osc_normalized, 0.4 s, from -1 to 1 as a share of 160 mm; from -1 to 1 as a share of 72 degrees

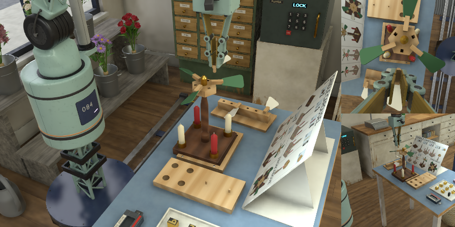R 700 64 1142, 0 -1 -100, -100 -1 0, 11. Camera 1117 -873 1666, -44 68 -58, 86 50 -7

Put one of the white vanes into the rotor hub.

[-0.010, -0.244, 0.015, 0.000, -0.006, 0.003, 1.00]
